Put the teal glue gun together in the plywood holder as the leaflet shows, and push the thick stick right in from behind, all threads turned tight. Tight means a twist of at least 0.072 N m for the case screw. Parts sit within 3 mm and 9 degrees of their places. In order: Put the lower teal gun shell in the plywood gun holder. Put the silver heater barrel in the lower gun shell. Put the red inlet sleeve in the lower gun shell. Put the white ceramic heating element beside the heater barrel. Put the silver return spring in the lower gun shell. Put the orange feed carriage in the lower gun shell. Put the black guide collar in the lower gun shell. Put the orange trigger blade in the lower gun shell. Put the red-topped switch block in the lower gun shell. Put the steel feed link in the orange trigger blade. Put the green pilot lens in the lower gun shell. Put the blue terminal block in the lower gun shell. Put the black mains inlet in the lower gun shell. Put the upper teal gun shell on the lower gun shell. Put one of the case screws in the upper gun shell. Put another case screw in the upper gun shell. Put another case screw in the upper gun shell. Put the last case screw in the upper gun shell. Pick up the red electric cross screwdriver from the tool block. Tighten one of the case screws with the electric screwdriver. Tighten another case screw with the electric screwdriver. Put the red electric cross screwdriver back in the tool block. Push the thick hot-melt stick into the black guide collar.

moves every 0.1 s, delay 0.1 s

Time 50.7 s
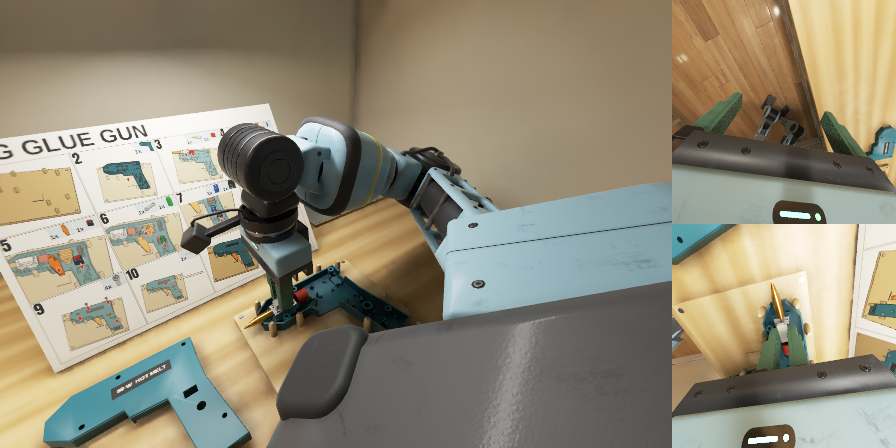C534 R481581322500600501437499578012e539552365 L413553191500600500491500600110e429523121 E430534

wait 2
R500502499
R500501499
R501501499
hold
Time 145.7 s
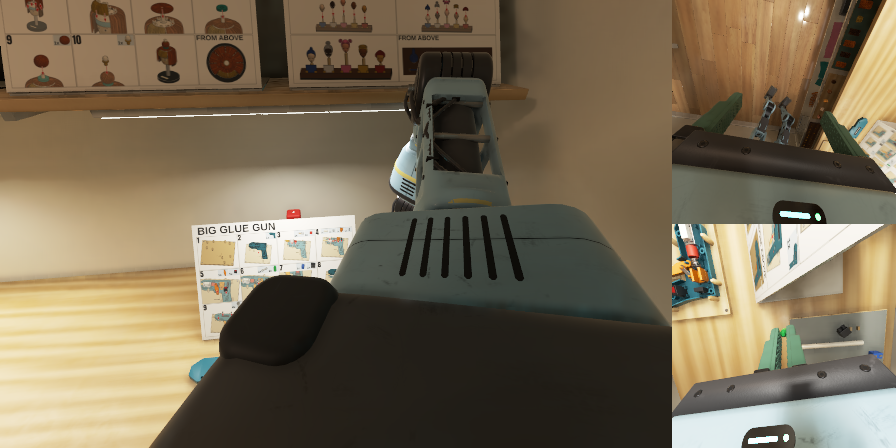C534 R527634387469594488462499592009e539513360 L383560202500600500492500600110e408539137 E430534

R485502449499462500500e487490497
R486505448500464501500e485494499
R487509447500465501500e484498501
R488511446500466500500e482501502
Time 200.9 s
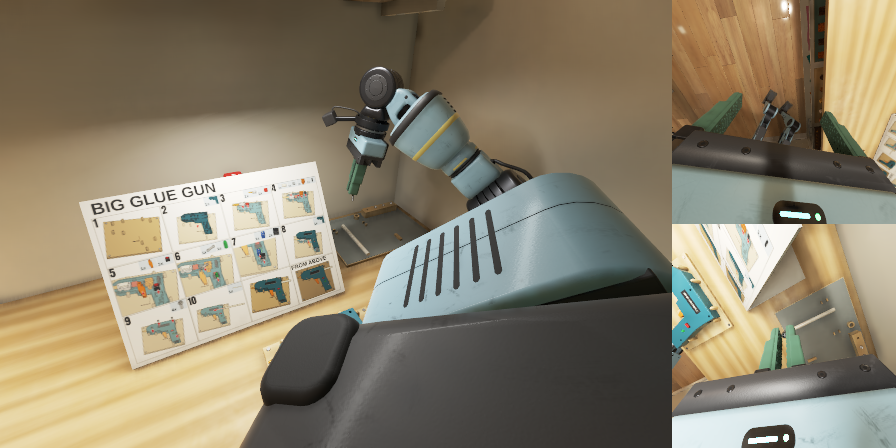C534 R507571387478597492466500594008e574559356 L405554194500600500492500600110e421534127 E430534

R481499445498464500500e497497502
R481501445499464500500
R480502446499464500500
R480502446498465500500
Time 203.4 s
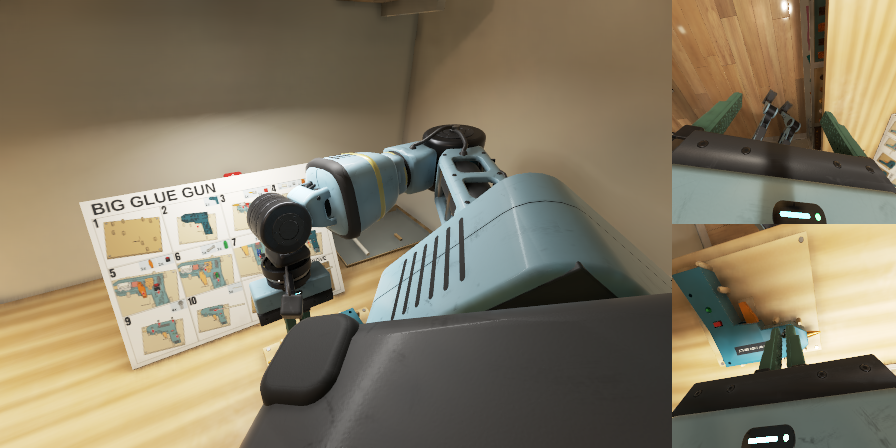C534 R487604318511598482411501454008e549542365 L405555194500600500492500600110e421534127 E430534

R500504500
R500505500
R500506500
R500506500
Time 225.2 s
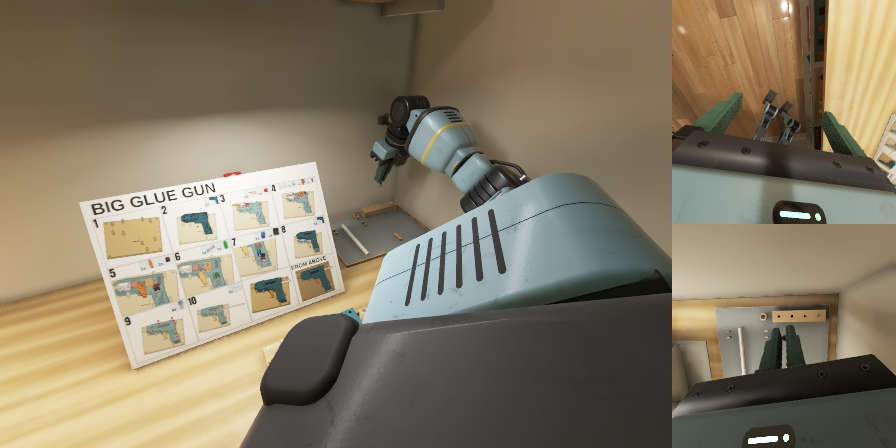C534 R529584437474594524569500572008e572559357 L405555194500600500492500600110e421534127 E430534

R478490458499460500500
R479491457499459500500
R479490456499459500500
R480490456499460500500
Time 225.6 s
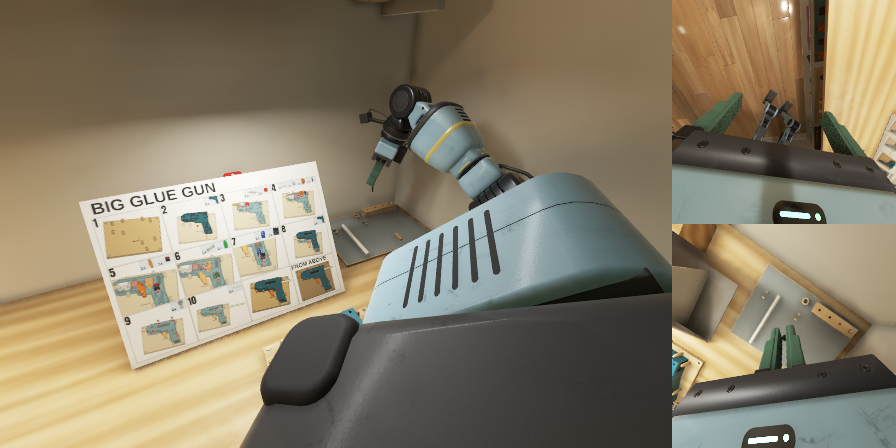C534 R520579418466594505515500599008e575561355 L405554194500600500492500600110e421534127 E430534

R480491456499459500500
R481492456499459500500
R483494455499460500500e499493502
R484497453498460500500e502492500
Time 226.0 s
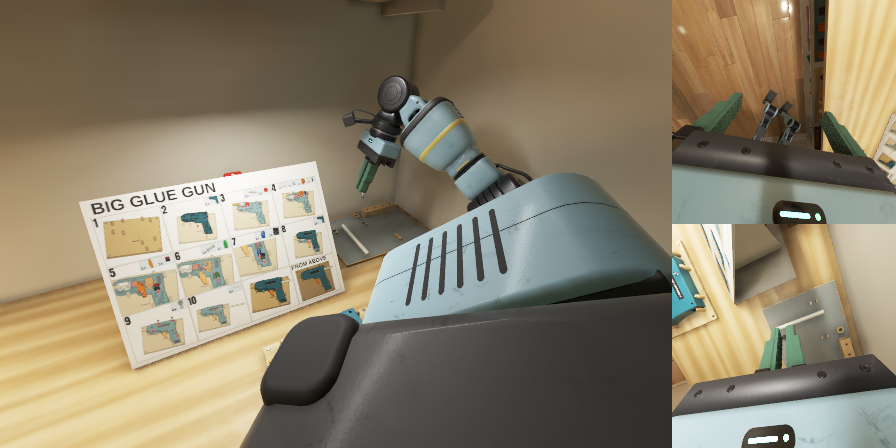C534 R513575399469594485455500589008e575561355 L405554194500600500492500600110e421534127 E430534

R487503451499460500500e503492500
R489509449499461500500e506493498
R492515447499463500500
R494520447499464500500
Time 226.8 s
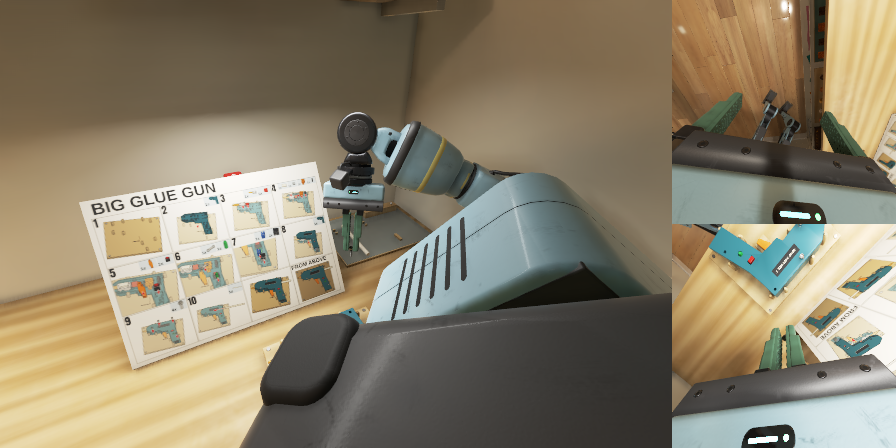C534 R508590354500594466400501502008e579561353 L405554194500600500492500600110e421534127 E430534

R500525458499475500500
R500521467499480500500
R500517478499488500500
R500513489499494500500
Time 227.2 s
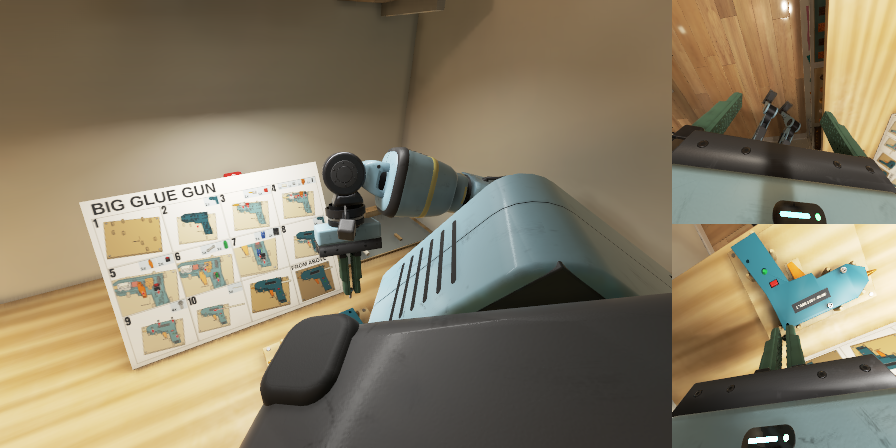C534 R508599340511594467404501472008e579560353 L405555194500600500492500600110e421534127 E430534

R500507496
hold
hold
R500501500
R500503499500500499500
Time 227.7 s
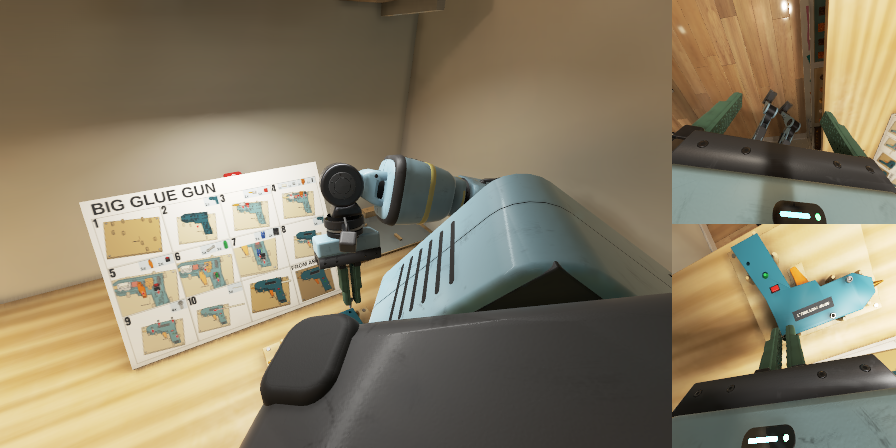C534 R508601339511594467405501470008e579560353 L405555194500600500492500600110e421534127 E430534

R500505499500501497500
R499505500500501497500
R499504500
R500503500
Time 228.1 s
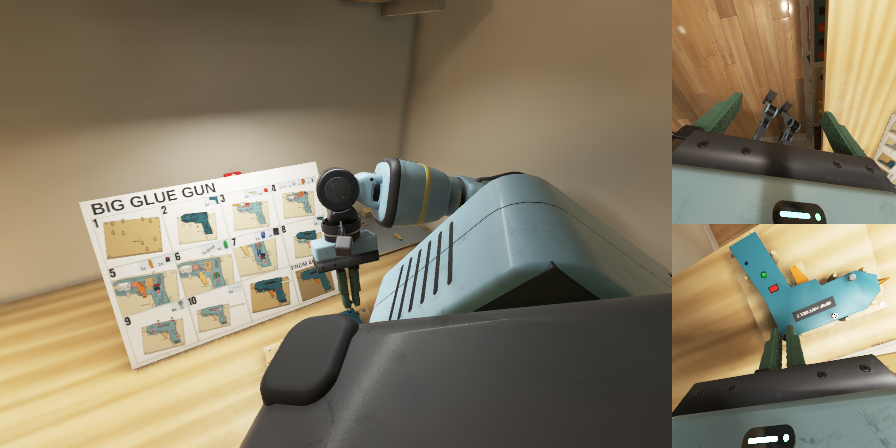C534 R508603338514593467404504471008e577559354 L405555194500600500492500600110e421534127 E430534

R501503500
R500504500
R500505500
R500506500
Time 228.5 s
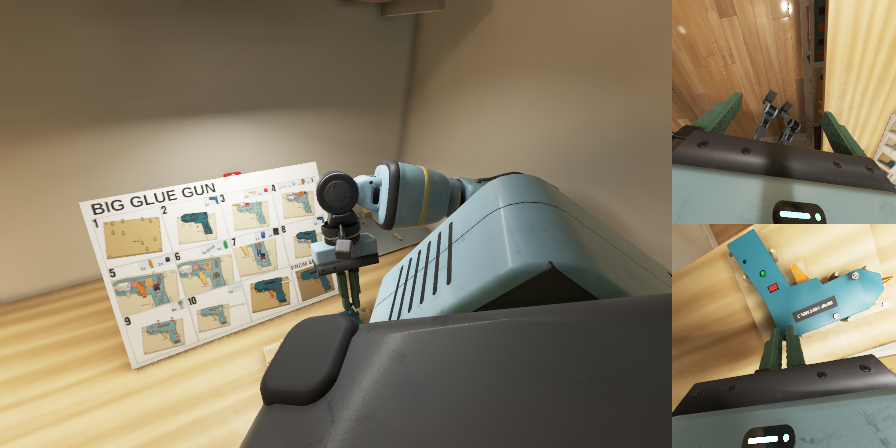C534 R508605338514593467404504471008e577560354 L405555194500600500492500600110e421534127 E430534

R500506500
R500505500
R500505500
R500505500
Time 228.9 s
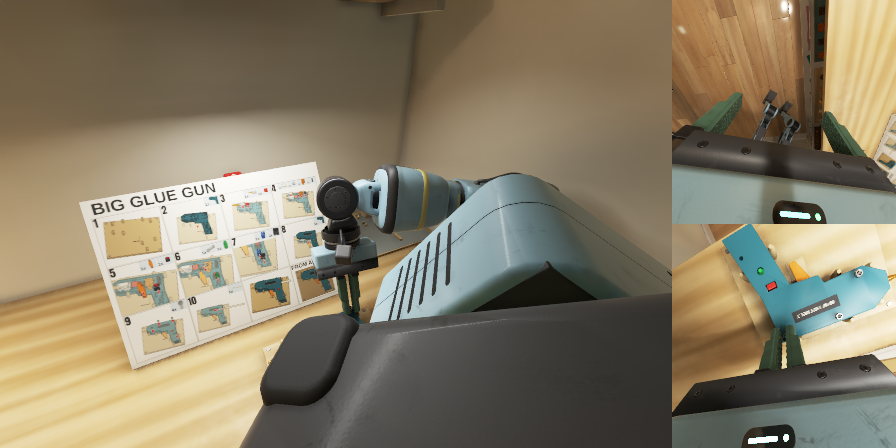C534 R508608338514593467404504471008e578560354 L405555194500600500492500600110e421534127 E430534

hold
R500501501
R500500500
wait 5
R500500501500500500504
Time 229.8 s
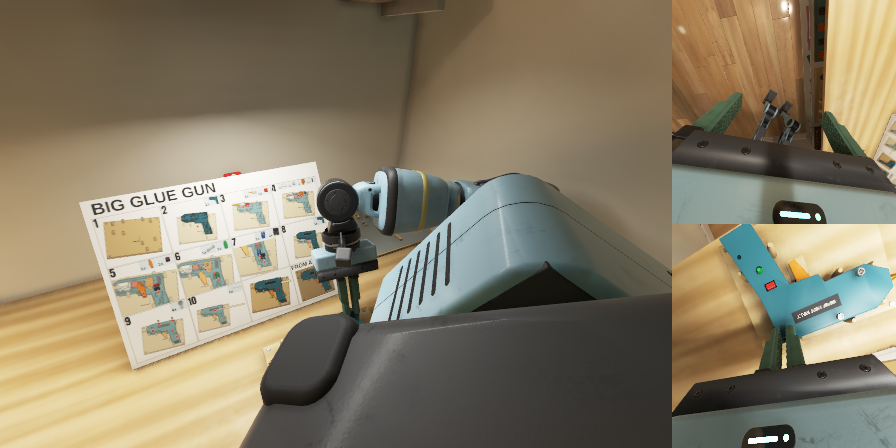C534 R508608338514593467404504471007e578560354 L405555194500600500492500600110e421534127 E430534

hold
R500497501
R500490500
R499482504500503500508
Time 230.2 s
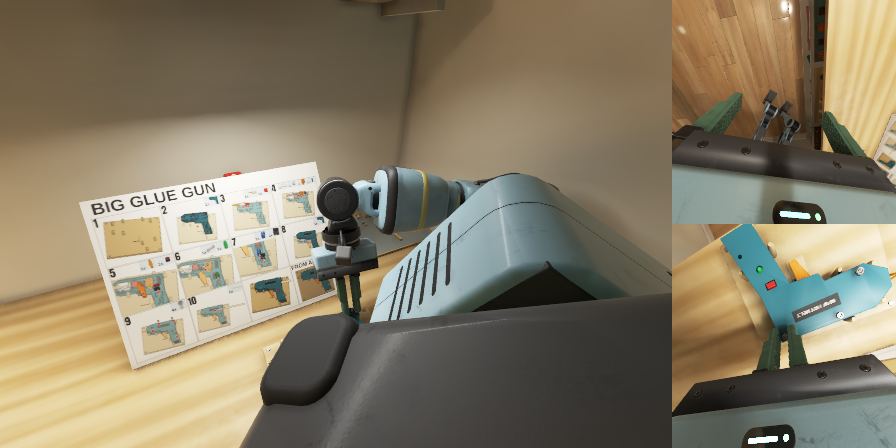C534 R508606339514593467404504471011e578560354 L405554194500600500492500600110e421534127 E430534

R499476513500510500500
R499469522500517500500
R498461531499523500500
R498460538499528500500
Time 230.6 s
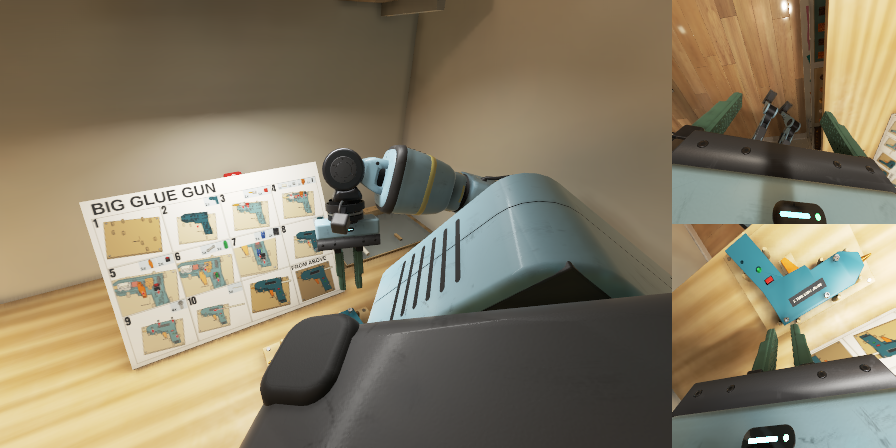C534 R507592348505593464400503495019e578561354 L405554194500600500492500600110e421534127 E430534

R499466544499531500500
R501474548499534500500e501491501
R502482551499536500500e503490500
R502486552500536500500e500494501
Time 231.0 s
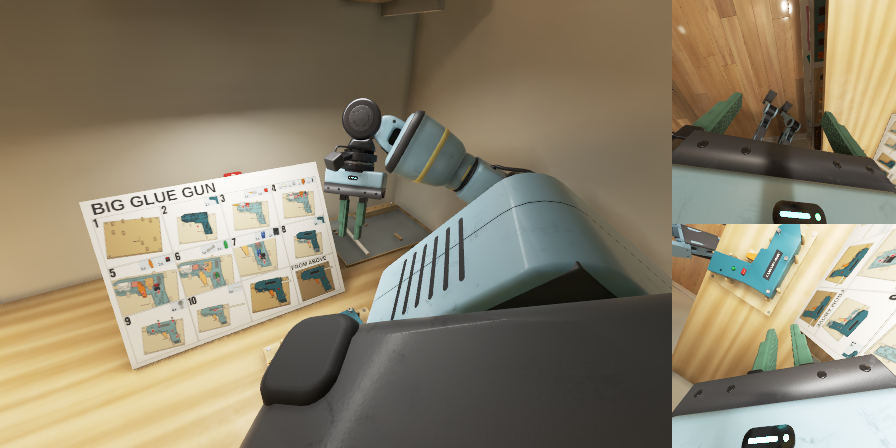C534 R507580368486592465411503545019e578559354 L405555194500600500492500600110e421534127 E430534

R502487553500536501500e498495502
R502488554500537501500
R502488555501537500500
R503487555501537500500
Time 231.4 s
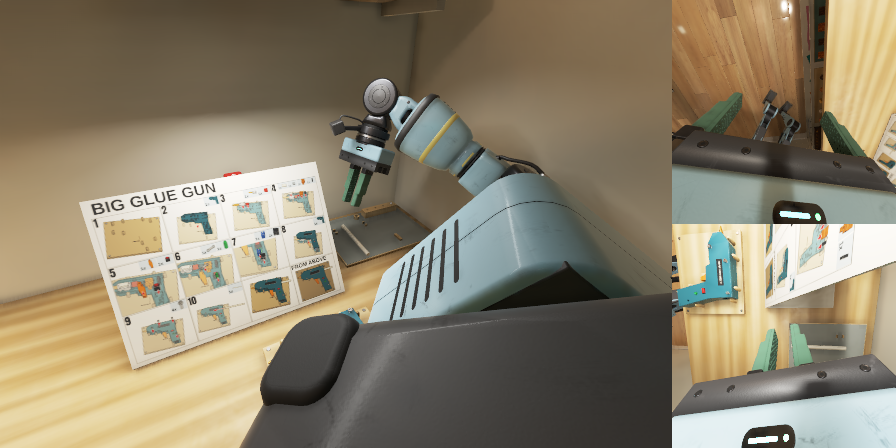C534 R508574392468592477448503585019e576556356 L405554194500600500492500600110e421534127 E430534

R504488554501537501500
R506491554501538501500
R508496552501539501500
R511501549502540500500
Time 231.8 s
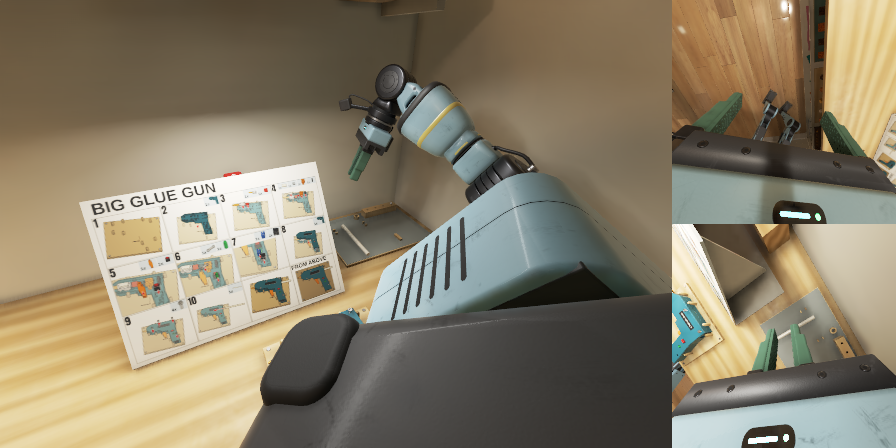C534 R510570415459591498503503600019e572553358 L405554194500600500492500600110e421534127 E430534

R515506546502540500500
R518511542502541500500
R521517537503541500500
R523522533503541500500
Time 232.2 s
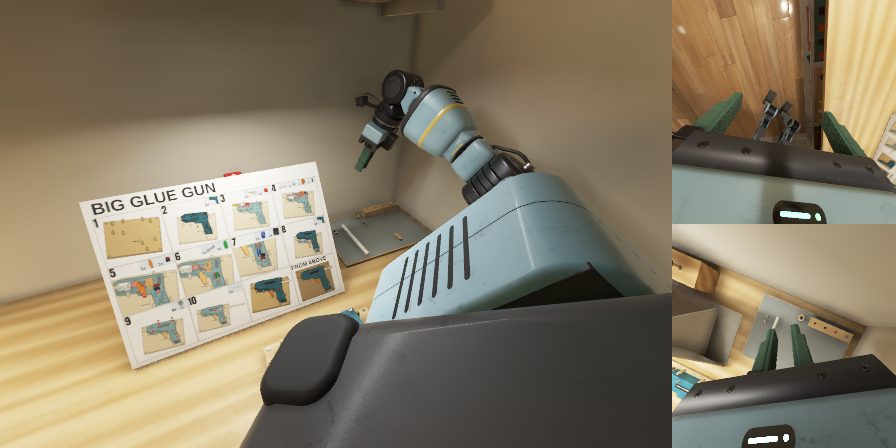C534 R518574433465591524560502580019e572554358 L405554194500600500492500600110e421534127 E430534

R526527529502540500500e509504494
R528531525502540500500e508501496
R530534521503540499500
R530534519503538499500
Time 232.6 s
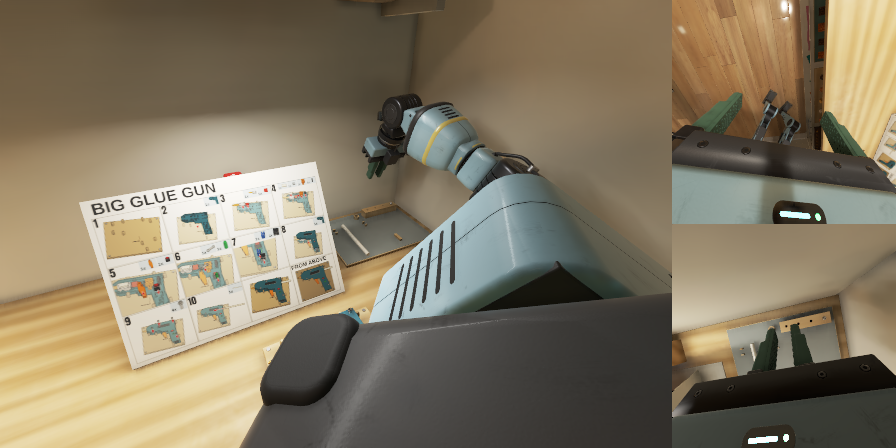C534 R530587445486590541595501530019e575555356 L405555194500600500492500600110e421534127 E430534

R529533517502537500500
R526530514502533500500
R522525512501528499500
R516520509501521499500
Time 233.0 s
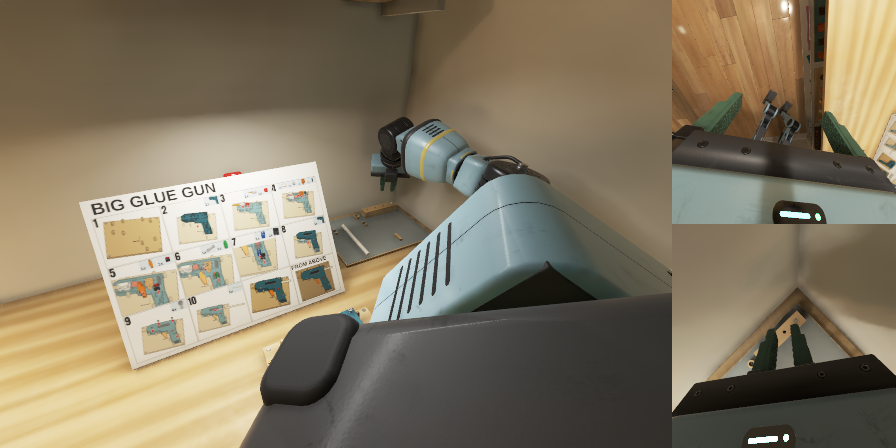C534 R541601452509589544598500480019e571554358 L405554194500600500492500600110e421534127 E430534

R509516504501512500500
R504511501500505500500
R502505500500502500500
hold
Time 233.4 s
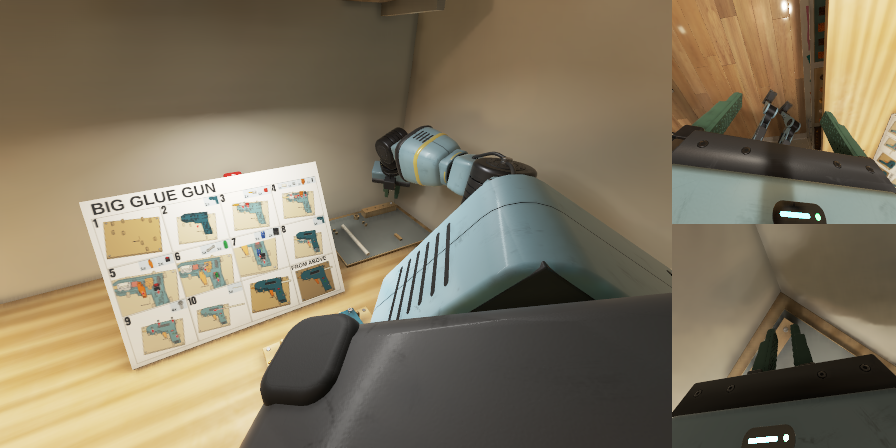C534 R544606453514589543595500468019e569554359 L405554194500600500492500600110e421534127 E430534

hold
hold
R500501501500500500495
R500504502
R500505502
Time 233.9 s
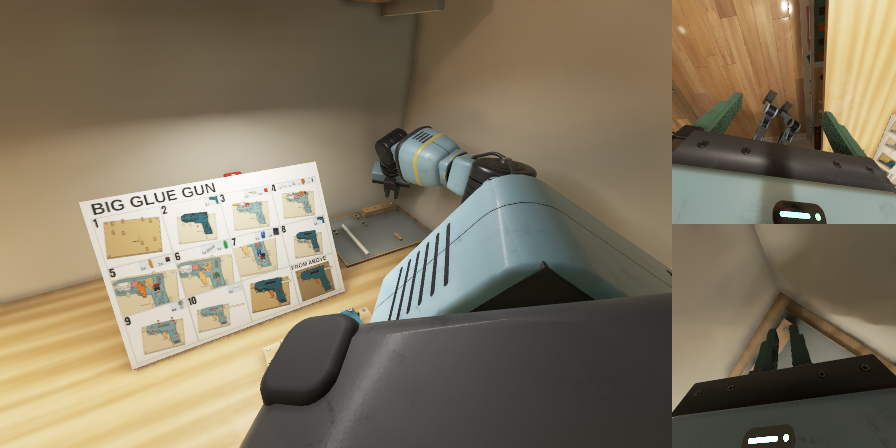C534 R544607453515589544595500468014e569554359 L405554194500600500492500600110e421534127 E430534

R500505502
R500505502
R501505502
R501505501
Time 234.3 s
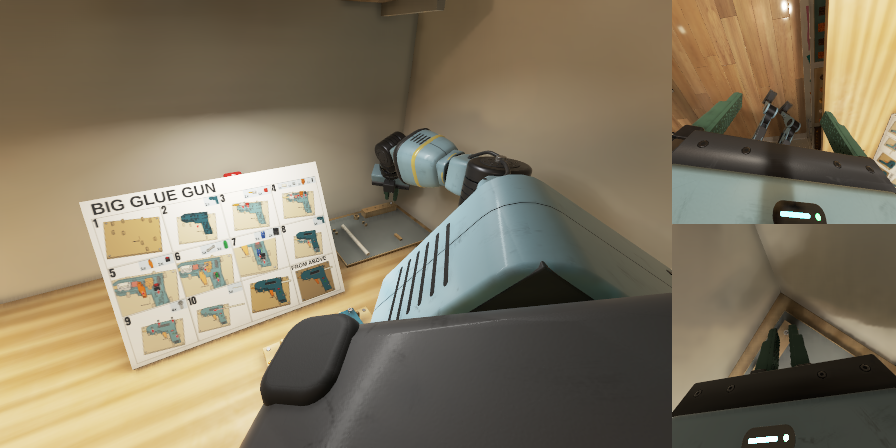C534 R544609454515589544595500468014e568553360 L405554194500600500492500600110e421534127 E430534

R501505501
R501505502
R501505502
R500505502
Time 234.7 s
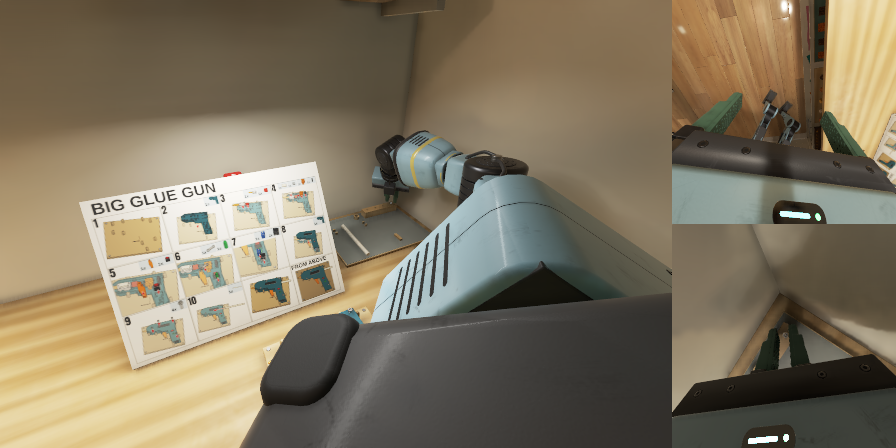C534 R545611455515589543595500468014e567553360 L405554194500600500492500600110e421534127 E430534

R500504501
hold
hold
hold
R500501501
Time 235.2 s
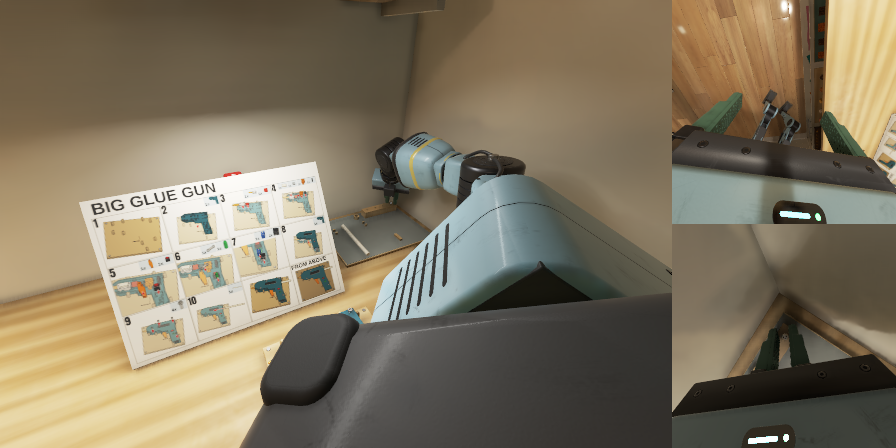C534 R545612455515589544595500468014e566553360 L405554194500600500492500600110e421534127 E430534

hold
hold
R500501501501500500492
hold
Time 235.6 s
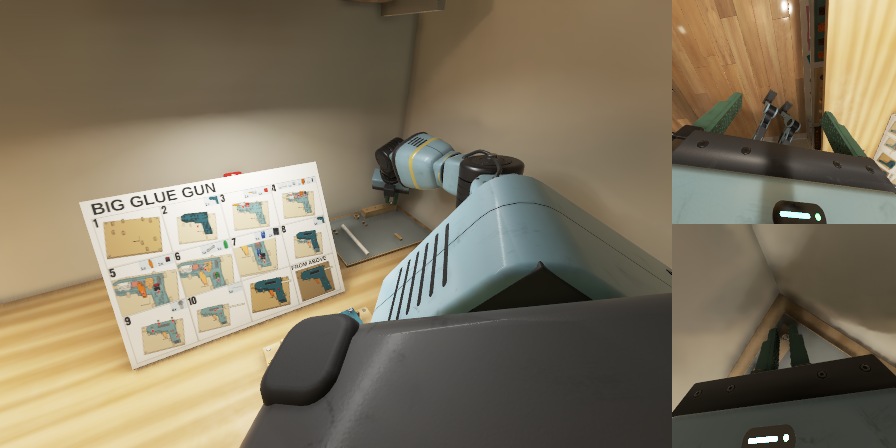C534 R544612455514589544595500468008e566553360 L405554194500600500492500600110e421534127 E430534

hold
hold
R500501500500500500497
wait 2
R500495500
R500488500
R500482500
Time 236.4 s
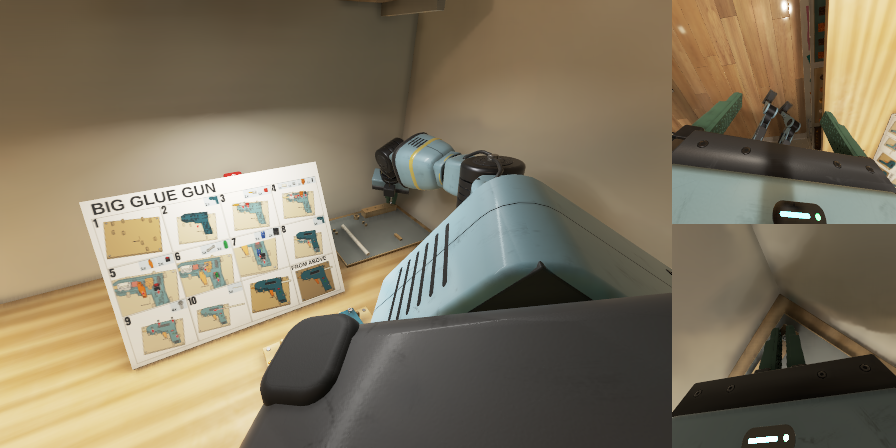C534 R545611455515588544595500468008e567553360 L405554194500600500492500600110e421534127 E430534

R500479500
R499480500499499499500
R497481499499496499500
R491477496500486500500
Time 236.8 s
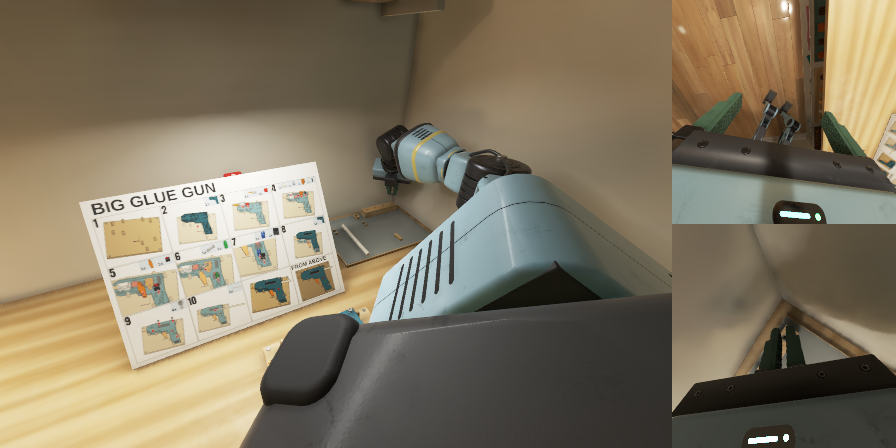C534 R544602455514589544595499470008e567553360 L405554194500600500492500600110e421534127 E430534

R485472492500477500500e515505492
R479466488500468500500e514504493
R475464484500462500500e512503494
R475470480500459500500e510504495
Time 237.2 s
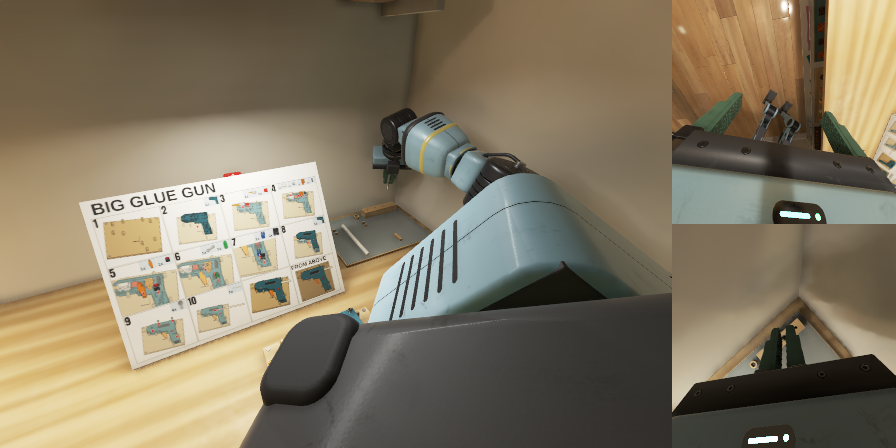C534 R537589451496589546600500510008e573555357 L405555194500600500492500600110e421534127 E430534

R475479476500458500500e508506495
R476491472500457500500e508507495
R476499469500457500500e507507495
R478504466499457500500e504506497
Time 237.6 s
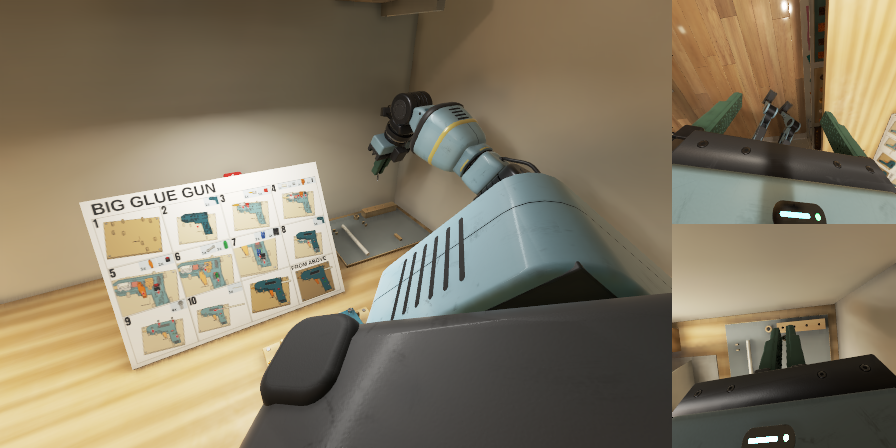C534 R526581439469588535574499568008e577558355 L405554194500600500492500600110e421534127 E430534

R478506465499457500500e501504499
R479509465499457500500e500501499
R481512466499457500500
R484519469499458500500
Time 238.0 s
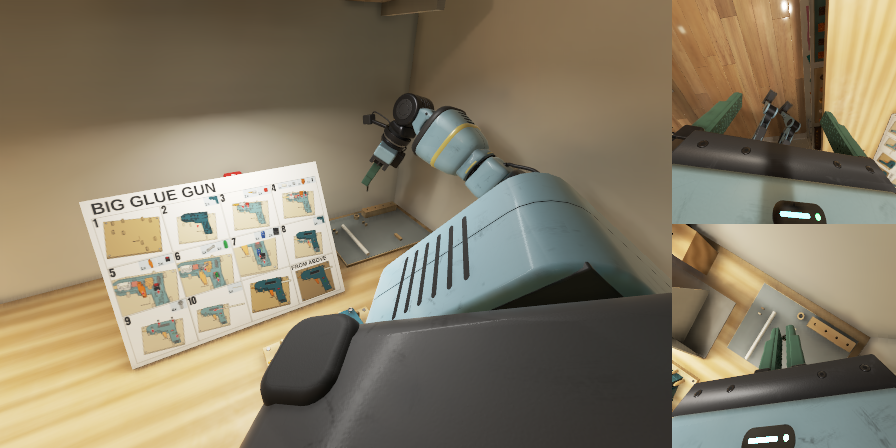C534 R517584424454588509517499599008e577559355 L405554194500600500492500600110e421534127 E430534

R488527473499461500500
R492529478500467501500
R495526483500474501500
R497521489500483500500
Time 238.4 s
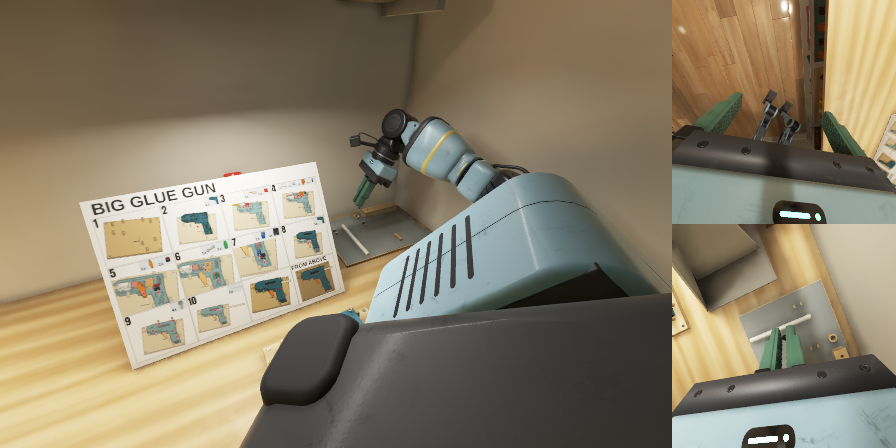C534 R513595413456588483463499593008e575559356 L405555194500600500492500600110e421534127 E430534

R499515495500491500500
R500509498
hold
hold
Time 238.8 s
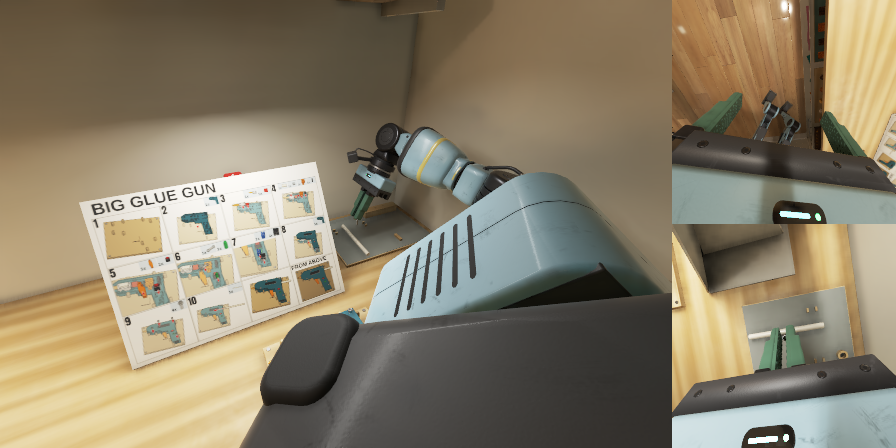C534 R512600411458588478452499587008e574559356 L405555194500600500492500600110e421534127 E430534

hold
B501502498
B503506493
B506513486
B509520479
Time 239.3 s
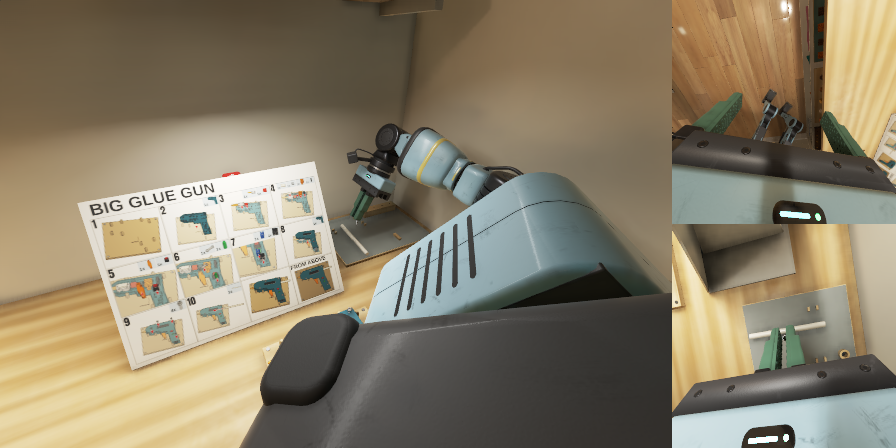C534 R512601410458588478452499588008e574559355 L405554194500600500492500600110e419534127 E430534

B512526473
B514529469
B516531466
B516532465
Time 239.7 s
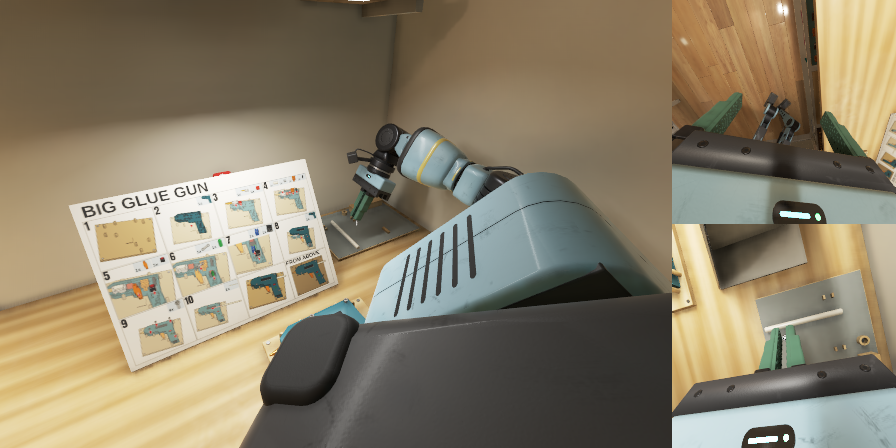C534 R512600411458588478452499588008e574560354 L405555194500600500492500600110e418534128 E430534

B516532466
B514530468
B512526472
B510521477
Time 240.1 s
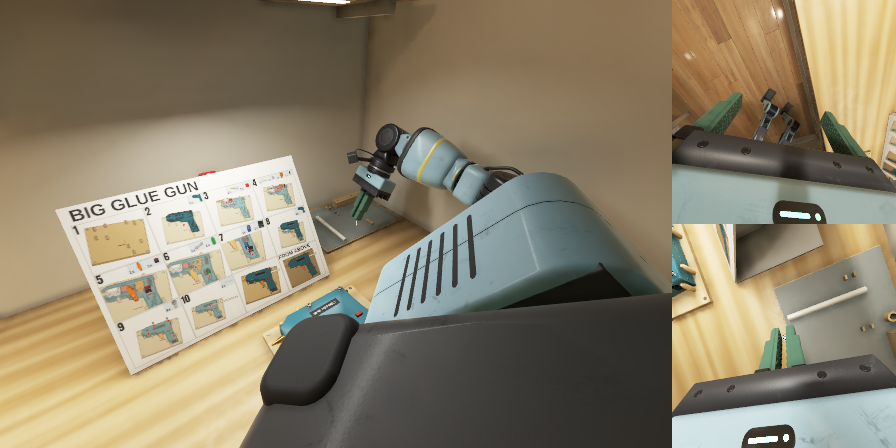C533 R512600411458588478452499588008e574560356 L405555194500600500492500600110e421534128 E430534

B507515483
B504508491
hold
hold
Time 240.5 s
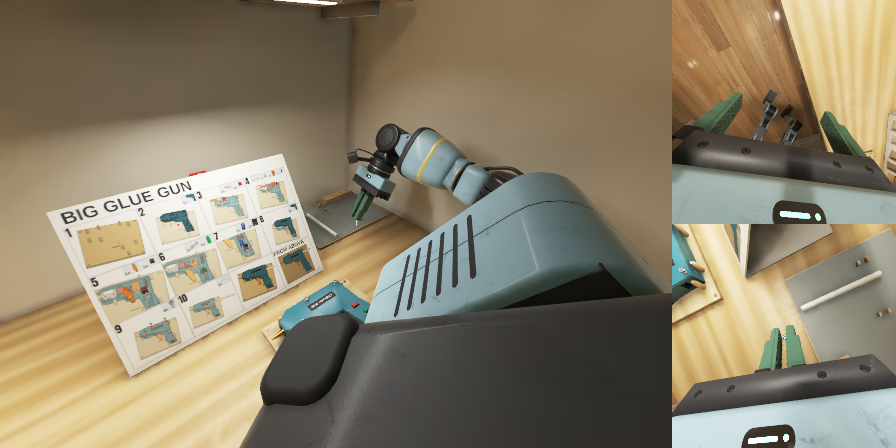C533 R512600411458588478452499588008e574560356 L405555194500600500492500600110e421534128 E430533

hold
hold
hold
R501500489500498500500
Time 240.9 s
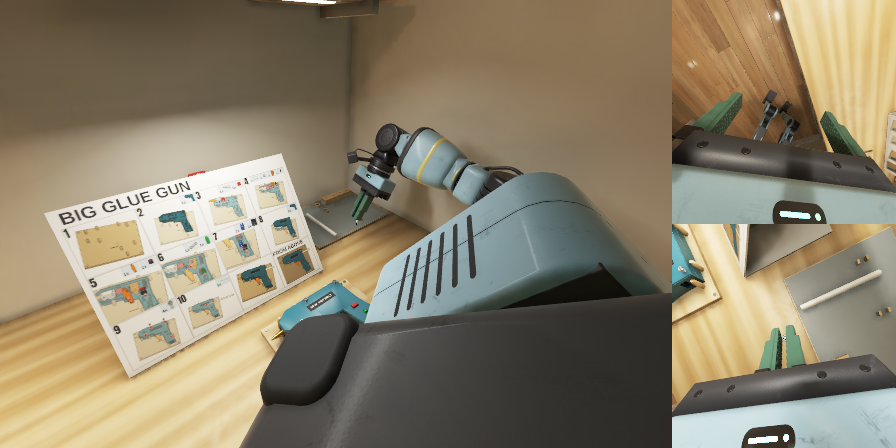C534 R512600411458588478452499588008e574560356 L405555194500600500492500600110e421534127 E430534

R503500477500496500500
R505499460500494500500
R506498445500492500500
R507498436500490500500e530519472
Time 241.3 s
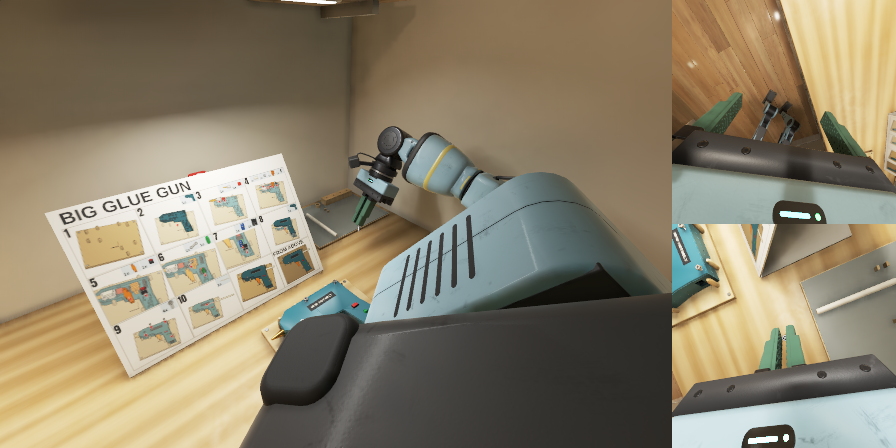C534 R514600397460588476446499584008e584567348 L405555194500600500492500600110e421534127 E430534

R508499433499489500500e528516471
R508499432499489500500e526514470
R508498433499490500500
R508498434499490499500
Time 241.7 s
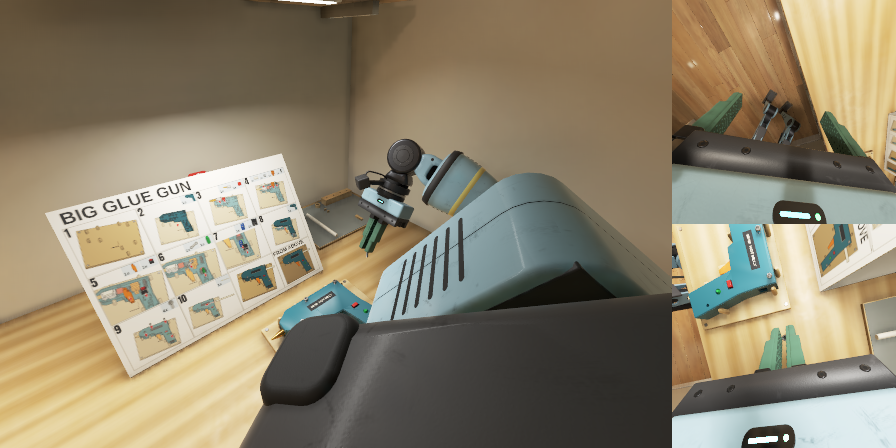C534 R518600368465589470434498575008e595574335 L405555194500600500492500600110e421534127 E430534

R507499438499490500500e522496474
R506499447499491500500e519491479
R505500458499493500500e512498483
R503503473499495500500
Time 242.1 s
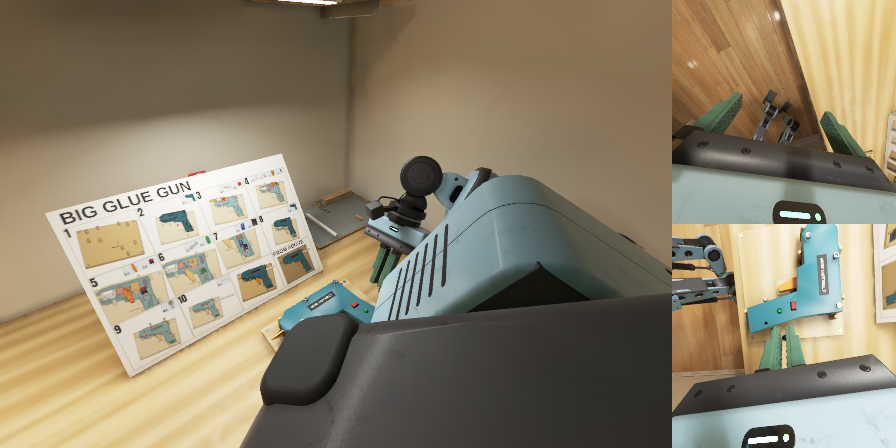C534 R521599343470589466424499565008e603573325 L405555194500600500492500600110e421534127 E430534

R501506485
R500505494
hold
hold
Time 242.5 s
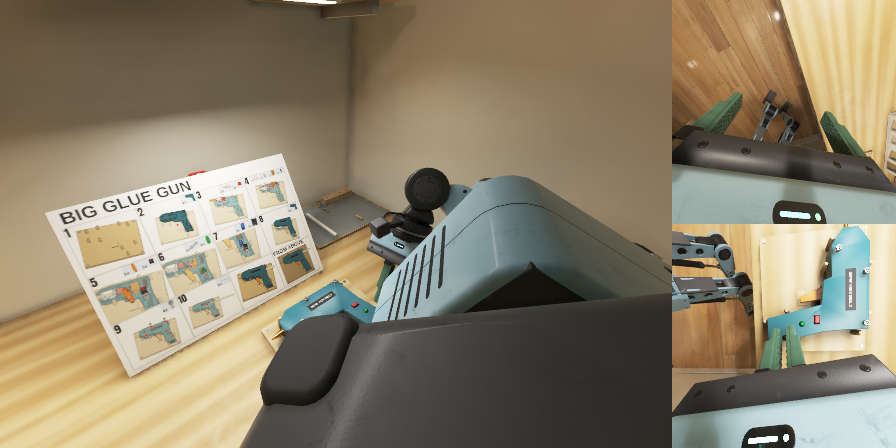C534 R522601337471589465422499563008e604574323 L405554194500600500492500600110e421534127 E430534

hold
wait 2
R500502499499499500500
R499505499
R499505500
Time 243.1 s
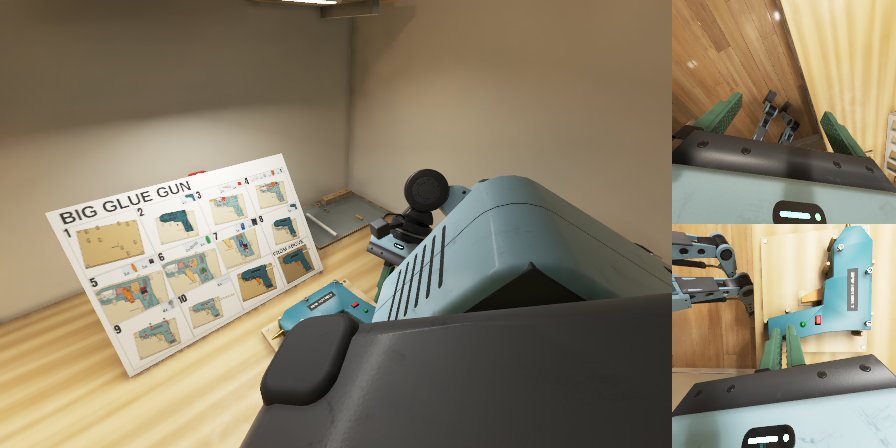C534 R521602337471588463422500562008e604574323 L405554194500600500492500600110e421534127 E430534

R500505500
R500505500
R500504500
R500503500
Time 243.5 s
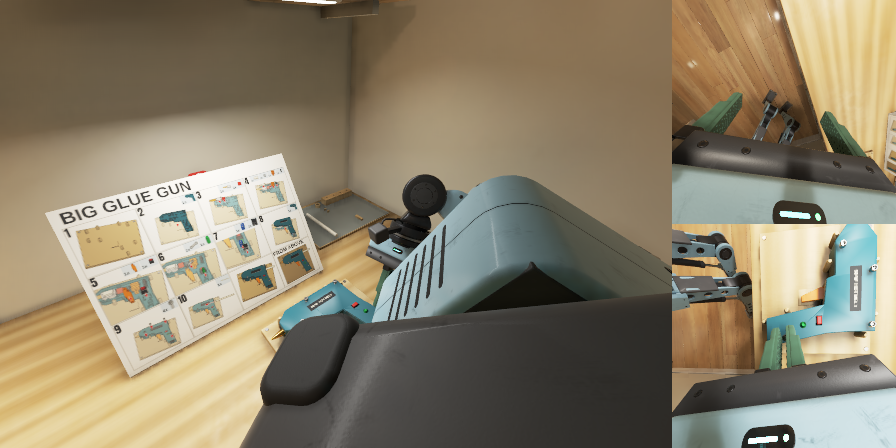C534 R521604337471588463422500562008e604574323 L405554194500600500492500600110e421534127 E430534

R500504500
R500506500
R500506500
R500505500
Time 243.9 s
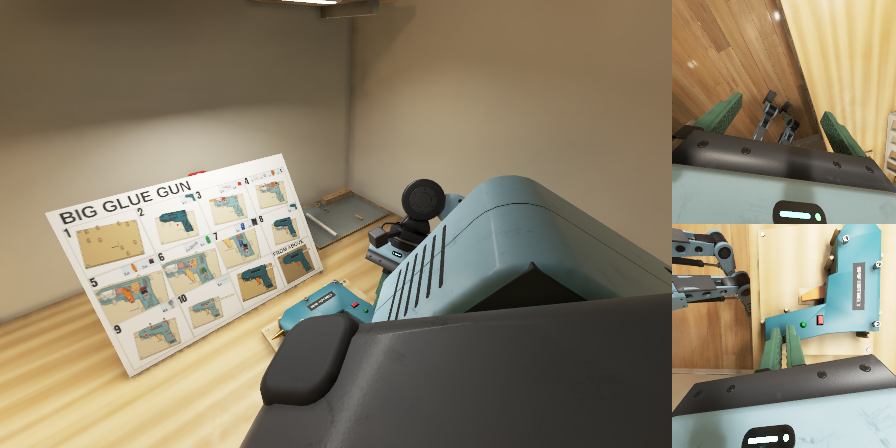C534 R521607337471588463422500562008e604575322 L405554194500600500492500600110e421534127 E430534

R500505500
R500505500
R500503500
R500500500
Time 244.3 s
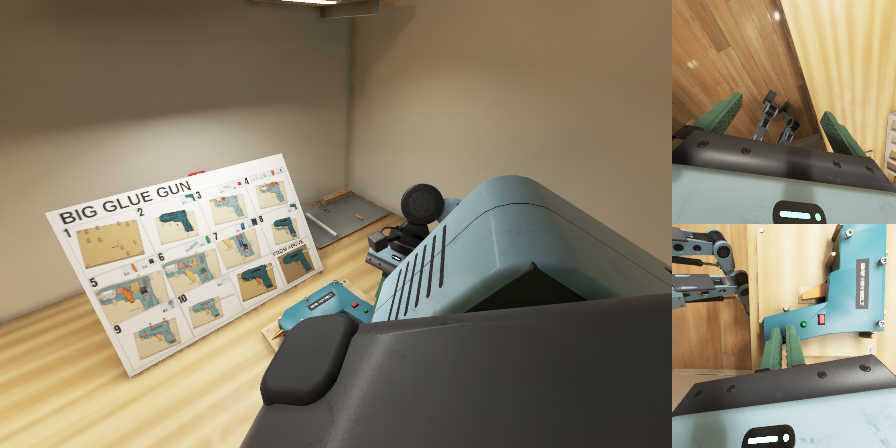C534 R521608337471588463422500562008e605575322 L405554194500600500492500600110e421534127 E430534

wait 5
R500500500500500500503
hold
R500500501
R500495501
